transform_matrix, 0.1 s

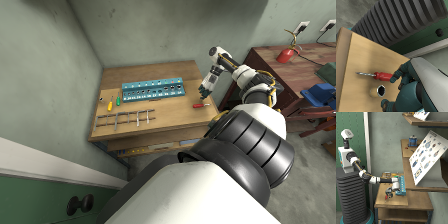R 278 -577 82, 24 12 -96, -44 90 0, 23, tips 15 21 124, 16 73 125, 6 43 74, -10 40 66, -21 39 59. Base. Head -43 55. Camera 42 -56 658, 42 -38 -82, -68 -73 0
matrix: -0.867 -0.437 0.239 0.278 -0.421 0.900 0.117 -0.577 -0.266 0.000 -0.964 0.082; gripper: 0.023; thumb: 0.015 0.021 0.124; index: 0.016 0.073 0.125; middle: 0.006 0.043 0.074; ring: -0.010 0.040 0.066; little: -0.021 0.039 0.059
base: 0.000 0.000 0.000
head: -0.745 0.966

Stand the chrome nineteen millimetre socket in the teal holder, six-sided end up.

matrix: -0.868 -0.437 0.237 0.279 -0.421 0.900 0.115 -0.577 -0.264 -0.001 -0.965 0.079; thumb: 0.015 0.020 0.124
head: -0.744 0.964
